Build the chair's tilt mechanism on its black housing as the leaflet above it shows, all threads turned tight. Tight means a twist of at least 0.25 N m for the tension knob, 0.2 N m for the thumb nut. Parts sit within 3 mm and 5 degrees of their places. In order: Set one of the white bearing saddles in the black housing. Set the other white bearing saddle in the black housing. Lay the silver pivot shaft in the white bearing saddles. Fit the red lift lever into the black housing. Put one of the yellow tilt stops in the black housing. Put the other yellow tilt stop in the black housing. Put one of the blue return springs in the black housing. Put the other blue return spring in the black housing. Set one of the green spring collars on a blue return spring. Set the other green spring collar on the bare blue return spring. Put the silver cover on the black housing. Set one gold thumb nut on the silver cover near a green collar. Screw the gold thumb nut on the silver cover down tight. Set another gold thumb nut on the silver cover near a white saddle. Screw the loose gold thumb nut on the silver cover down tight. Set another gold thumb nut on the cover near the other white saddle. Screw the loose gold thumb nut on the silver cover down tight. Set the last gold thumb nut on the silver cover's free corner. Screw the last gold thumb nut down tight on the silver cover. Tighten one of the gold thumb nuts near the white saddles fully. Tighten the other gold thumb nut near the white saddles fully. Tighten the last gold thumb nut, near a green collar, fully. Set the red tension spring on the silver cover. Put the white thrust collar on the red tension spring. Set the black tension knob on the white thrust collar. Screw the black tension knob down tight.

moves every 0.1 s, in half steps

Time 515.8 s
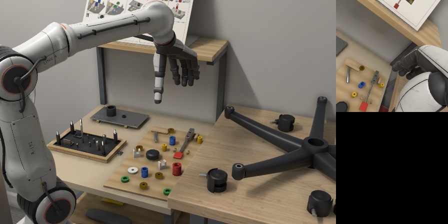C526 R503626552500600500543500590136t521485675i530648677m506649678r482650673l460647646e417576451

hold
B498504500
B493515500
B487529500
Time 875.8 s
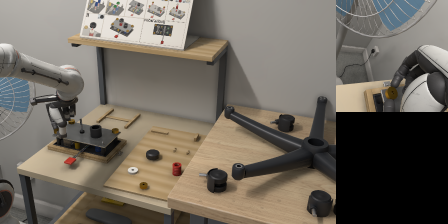C526 R401681578499600503452496588016t523539654i526590657m509563598r486559588l469558580e385575463

Rt486504500i513496500
Rt487506500i512494500
Rt494506500i506494499
Rt501507500i499494499
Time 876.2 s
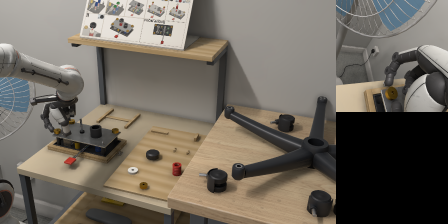C526 R401681578499600503452496588008t508544654i541584657m509563598r486559588l469558580e385575463

Rt505508499i495493498
Rt506506499i495494498
hold
Rt505502499i497496498
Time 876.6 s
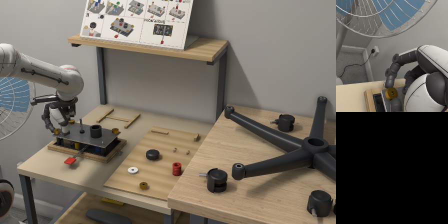C526 R401681578499600503452496588002t512549655i538581656m509563598r486559588l469558580e385575463

Rt506502499i496497498
Rt507502498i494498498
Rt508502498i493498498
Rt509502498i494497498
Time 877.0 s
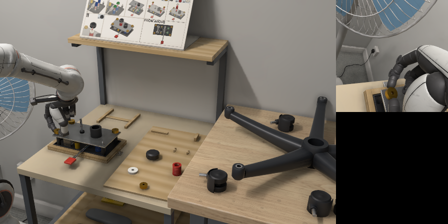C526 R401682578499600503452497588006t517546654i532583657m509563598r486559588l469558580e385575463

Rt508503498i495496498
Rt507504498i496496498
Rt504499500i497501500
Rt502496500i499503500
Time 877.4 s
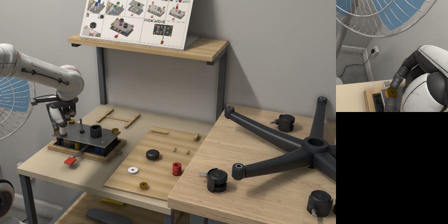C526 R401682578499600503452496588009t524544654i525585657m509563598r486559588l469558580e386575463

Rt501494500i500505500
Rt498496500i502504500
Rt493499500i507502500
Rt488503500i512498500
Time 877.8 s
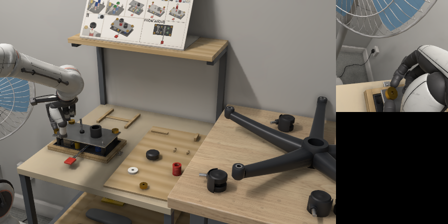C526 R401681578499600503452496588017t522539654i528590657m509563598r486559588l469558580e385575463

Rt486506500i513495500
Rt491506500i508494499
Rt497506500i501493499
Rt503507499i496492498
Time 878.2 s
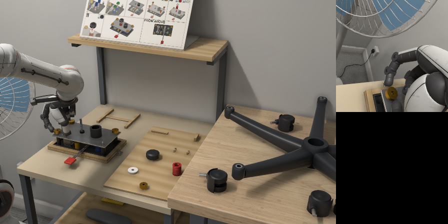C526 R401681578499600503452496588006t508545655i541583656m509563598r486559588l469558580e385575463

Rt505508498i495493498
Rt505504499
Rt505502499i497497498
Rt506502499i496497498
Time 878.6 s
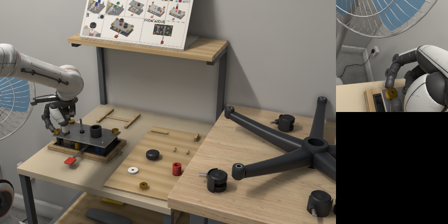C526 R401681578499600503452496588002t512549654i537580656m509563598r486559588l469558580e385575463

Rt507501499i495498498
Rt508501499i494498498
Rt508502498i494497498
Rt508503498i494497498
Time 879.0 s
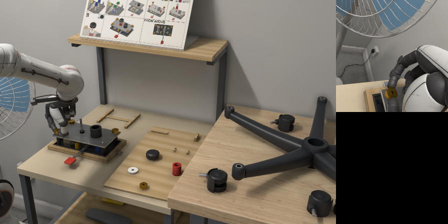C526 R401681578499600503452497588007t518545654i531584657m509563598r486559588l469558580e386575463

Rt508504498i496496498
Ri497496498
Rt503498500i498502500
Rt501495500i499505500
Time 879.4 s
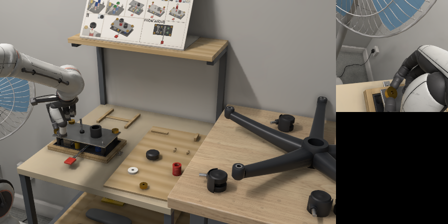C526 R401682578499600503452496588009t524543654i525585657m509563598r486559588l469558580e386575463

Rt500495500i500505500
Rt495497500i505503500
Rt490501500i511499500
Rt486504500i513495500
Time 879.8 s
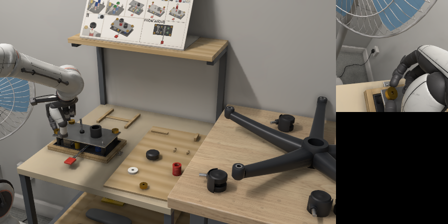C526 R401681578499600503452496588016t519539654i531590657m509563598r486559588l469558580e385575463

Rt488506500i511494500
Rt495506500i504494499
Rt502507499i499494498
Rt505508499i495493498
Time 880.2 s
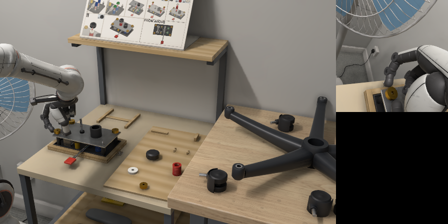C526 R401681578499600503452496588004t509547654i540582656m509563598r486559588l469558580e385575463

Rt506505499
Ri496496499
Rt505502499i496497498
Rt506502499i495497498
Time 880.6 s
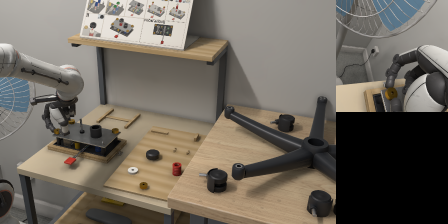C526 R401681578499600503452496588002t512548654i537581657m509563598r486559588l469558580e385575463

Rt508501499i495498498
Rt508502498i494498498
Rt508502498i494497498
Rt508503498i495496498
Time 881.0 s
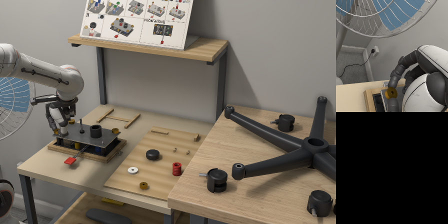C526 R401681578499600503452496588008t519545654i529584657m509563598r486559588l469558580e386575463

Rt507504498i496496498
Rt504499500i498501500
Rt502496500i499504500
Rt501495500i500505500
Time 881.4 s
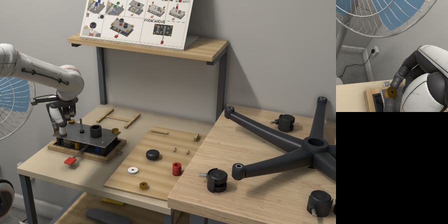C526 R401681578499600503452496588011t524542654i525586657m509563598r486559588l469558580e386575463

Rt498496500i503504500
Rt492499500i508501500
Rt486503500i512497500
Rt486506500i512494500
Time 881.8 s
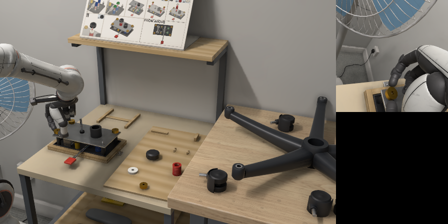C526 R401682578499600503452496588015t516539654i534589657m509563598r486559588l469558580e385575463

Rt492507500i507494500
Rt500507500i501494499
Rt504508499i496493498
Rt505507499i495493498
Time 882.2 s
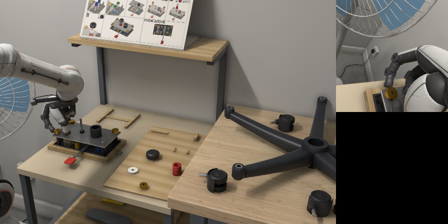C526 R401681578499600503452496588002t510549654i539581656m509563598r486559588l469558580e385575463

Rt505503499
Rt505502499i497497498
Rt506502499i496497498
Rt507501499i495498498
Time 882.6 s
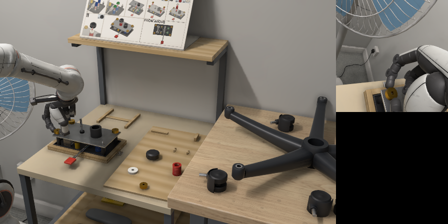C526 R401681578499600503452496588003t513548654i536581657m509563598r486559588l469558580e385575463

Rt508501499i494498498
Rt509502498i494498497
Rt508503498i494497498
Rt508504498i496496498
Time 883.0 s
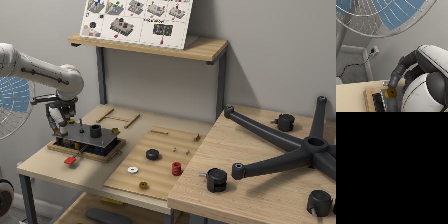C526 R401682578499600503452497588008t520544655i529584657m509563598r486559588l469558580e386575463

Ri497496498
Rt503497500i498503500
Rt501495500i499505500
Ri501505500
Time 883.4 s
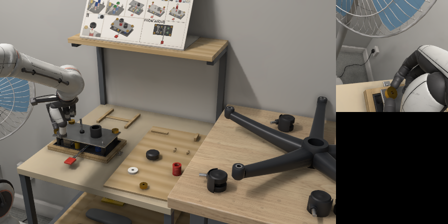C526 R401682578499600503452496588013t524541654i525587657m509563598r486559588l469558580e386575463

Rt494498500i506502500
Rt488502500i511498500
Rt485505500i513495500
Rt490506500i510494500
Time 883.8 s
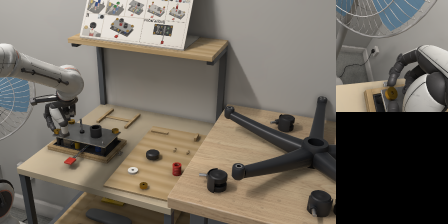C526 R401681578499600503452496588013t512541655i537587657m509563598r486559588l469558580e385575463

Rt497506499i503494499
Rt503507499i498493498
Rt505508499i495493498
Rt505505500
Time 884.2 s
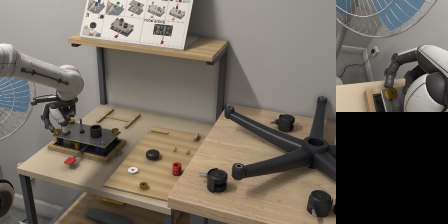C526 R401681578499600503452496588001t511549654i539580656m509563598r486559588l469558580e385575463

Rt504503499
Rt505502499i496497498
Rt507501499i495498498
Rt508501499i494498498
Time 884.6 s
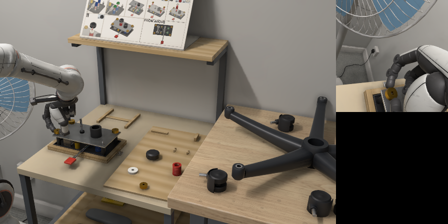C526 R401681578499600503452496588004t513548654i536582657m509563598r486559588l469558580e385575463

Rt509502498i494498498
Rt509503498i494497498
Rt509504498i495496498
hold
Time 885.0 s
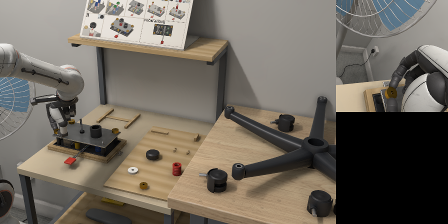C526 R401681578499600503452496588009t521544655i527585657m509563598r486559588l469558580e386575463

Rt504498500i498501500
Rt502496500i499504500
Rt501495500i500505500
Rt496497500i503503500
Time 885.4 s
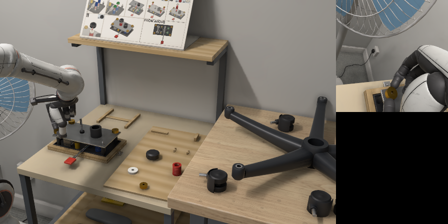C526 R401682578499600503452496588014t525540655i525588657m509563598r486559588l469558580e386575463

Rt490500500i509500500
Rt486504500i513496500
Rt488506500i512494500
Rt494506500i506494499
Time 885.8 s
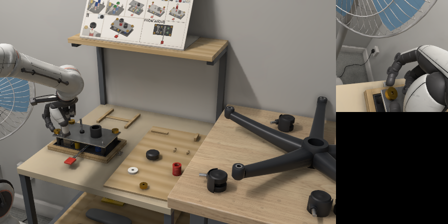C526 R401681578499600503452496588011t510542655i539586657m509563598r486559588l469558580e385575463

Rt500507499i499494498
Rt504508499i495493498
Rt506506499
hold
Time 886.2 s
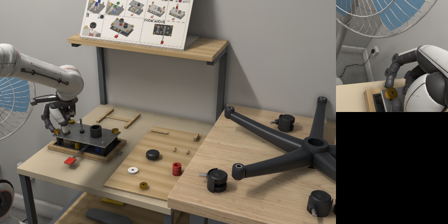C526 R401681578499600503452496588001t511549654i538580656m509563598r486559588l469558580e385575463

Rt505502499i496497498
Rt506502499i495497498
Rt508501499i495498498
Rt509502498i495497498
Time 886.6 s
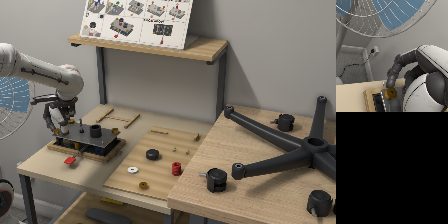C526 R401681578499600503452496588005t514547655i534582657m509563598r486559588l469558580e385575463

Rt509502498i494497498
Rt509503498i494496498
Rt508504498i495496498
Rt504499500i497501500
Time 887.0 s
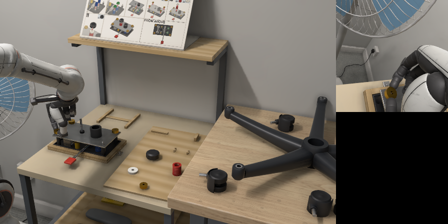C526 R401681578499600503452496588009t522543655i526585657m509563598r486559588l469558580e386575463

Rt502497500i499503500
Rt502495500i500505500
Rt499496500i502504500
Rt493499500i507501500
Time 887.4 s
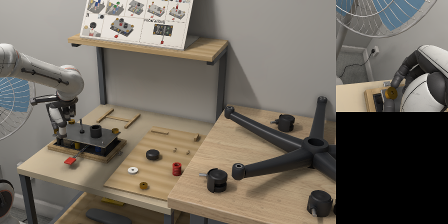C526 R401682578499600503452496588016t524539655i526590657m509563598r486559588l469558580e386575463

Rt487503500i512497500
Rt486506500i513495500
Rt491506499i508494499
Rt498506499i502494498
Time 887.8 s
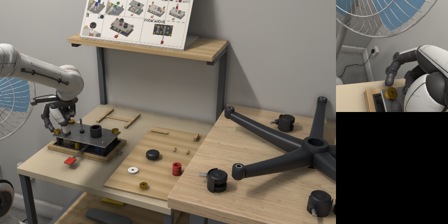C526 R401681578499600503452496588009t508544654i541585657m509563598r486559588l469558580e385575463

Rt504507499i497493498
Rt505508499i495493498
Rt505504500
Rt505503499i496496498
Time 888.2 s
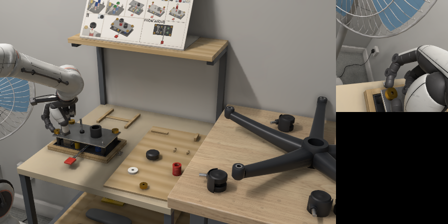C526 R401681578499600503452496588002t511549654i538580656m509563598r486559588l469558580e385575463

Rt506502499i496497498
Rt507502499i495497498
Rt508502499i494498498
Rt509502498i493497498
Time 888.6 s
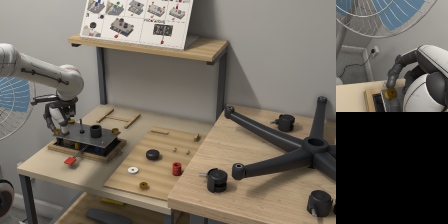C526 R401681578499600503452496588006t515546655i534583657m509563598r486559588l469558580e385575463

Rt510503498i494497498
Rt509504498i496496498
Ri498495498
Rt503498500i498501500
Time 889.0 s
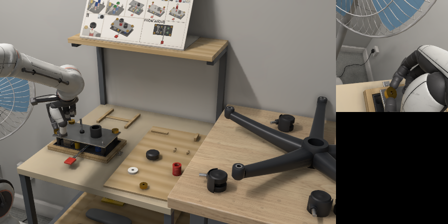C526 R401681578499600503452496588009t523544655i526585657m509563598r486559588l469558580e386575463

Rt501495500i499505500
Rt500495500
Rt495497500i504503500
Rt489501500i510499500
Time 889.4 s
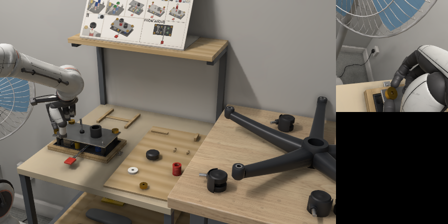C526 R401682578499600503452496588016t523539655i527590657m509563598r486559588l469558580e385575463

Rt486505500i513495500
Rt488506500i511494500
Rt496506499i505494499
Rt502507499i499493498
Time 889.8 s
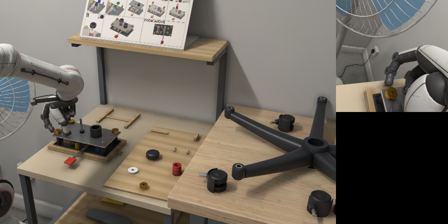C526 R401681578499600503452496588007t508545654i541584657m509563598r486559588l469558580e385575463

Rt505508499i495492498
Rt505505499
Rt505503499i496496498
Rt506503499i496497498
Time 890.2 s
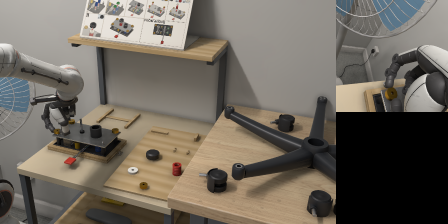C526 R401681578499600503452496588002t511548654i538581657m509563598r486559588l469558580e385575463

Rt507502499i495497498
Rt508502498i494497497
Rt509502498i494497497
Rt509503498i494496497
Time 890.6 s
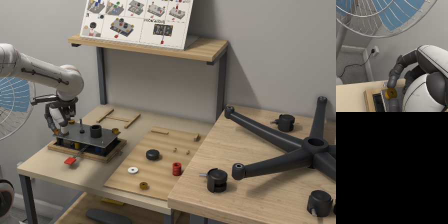C526 R401682578499600503452497588007t517545654i532584657m509563598r486559588l469558580e386575463

Rt508504499i495496498
Ri496495498
Rt503499500i497501500
Rt502496500i499504500
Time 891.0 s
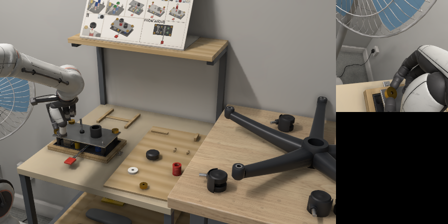C526 R401681578499600503452497588009t524544655i525585657m509563598r486559588l469558580e386575463

Rt501494500i500505500
Rt498496500i503503500
Rt491499500i508500500
Rt486503500i512497500
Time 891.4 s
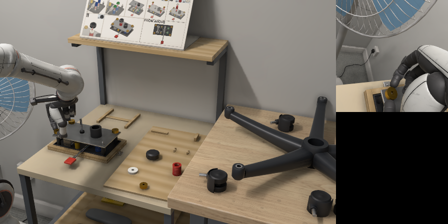C526 R401682578499600503452496588016t521539655i529590657m509563598r486559588l469558580e385575463

Rt486506500i512494500
Rt492506499i507494499
Rt500507499i501494498
Rt504508499i496493498
